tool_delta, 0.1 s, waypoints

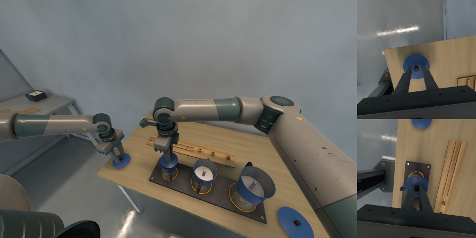R -43 481 314, 0 100 0, 31 0 95, 15. L -334 602 390, 0 100 -1, 32 0 95, 36. Base. Camera 642, 0 63 78, 100 0 0

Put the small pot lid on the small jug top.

R501500509500500501493 L501501508500500501500 B500500500
